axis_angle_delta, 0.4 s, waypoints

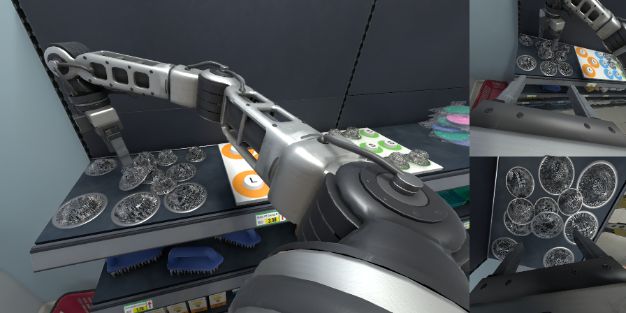R 547 -269 1115, -8 -6 -99, -97 23 7, 97. L 374 -5 1247, 38 -73 -57, -84 -53 12, 83. Base. Head -58 33. Camera 87 -75 1371, 45 -71 -54, -85 -53 0

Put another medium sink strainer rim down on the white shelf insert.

right position: -0.6 -0.5 -7.0; gripper: 10.0
left position: 0.0 0.0 0.0
base: 0.0 0.0 0.0
